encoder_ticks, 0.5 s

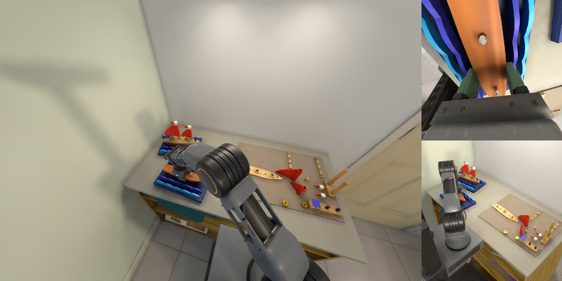R joints -57 47 86 -10 43 -21, 372 436 882, 14 -1 -99, 99 -8 14, 53. Torso joints 526. Base. Camera 18 189 1556, 67 19 -71, 27 -96 0
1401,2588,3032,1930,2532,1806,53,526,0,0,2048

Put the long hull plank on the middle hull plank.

1401,2590,3032,1929,2530,1807,64,526,0,0,2048
